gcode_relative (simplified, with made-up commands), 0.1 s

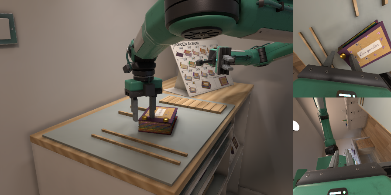R 375 60 205, -58 81 0, 0 0 -100, 22. L 528 390 62, -1 1 -100, -42 -91 -1, 49. Base. Camera 94 936 335, 59 -76 -29, -79 -61 0

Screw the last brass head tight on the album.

T2 G91 G1 X0.2 Y-0.2 Z1.0 A0.0 B0.0 C0.0 S53.5
